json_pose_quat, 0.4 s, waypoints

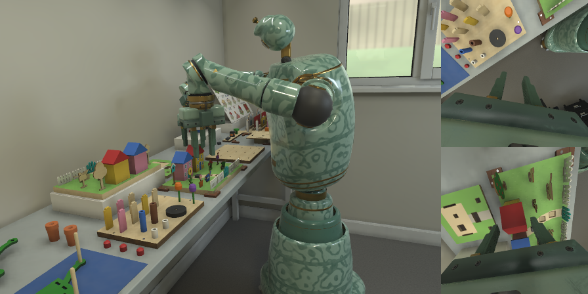R 469 -33 109, 1 0 -100, -86 50 -1, 66. L 453 380 187, 0 0 -100, -97 -26 0, 34. Base. Camera 499 1231 420, -10 -96 -25, -99 12 -5
{"right": {"position": [0.469, -0.033, 0.109], "rotation": [0.002, -0.498, 0.867, -0.004], "gripper": 0.066}, "left": {"position": [0.453, 0.380, 0.187], "rotation": [0.002, -0.793, 0.610, 0.001], "gripper": 0.034}, "base": [0.000, 0.000, 0.000]}

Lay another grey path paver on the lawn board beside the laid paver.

{"right": {"position": [0.456, -0.070, 0.143], "rotation": [0.003, -0.415, 0.910, -0.004]}, "left": {"rotation": [-0.002, -0.795, 0.606, 0.001]}, "base": [0.000, -0.001, 0.001]}
